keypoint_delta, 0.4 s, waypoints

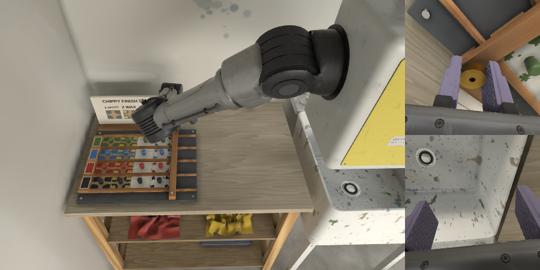R 564 715 642, -13 99 -2, -95 -14 -27, 94. L -109 868 843, 0 100 0, -76 0 -65, 27. Base. Camera 1743, 0 74 67, 100 0 0

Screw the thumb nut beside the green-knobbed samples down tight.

R500500500 L500500501498500538502500462 B500500500
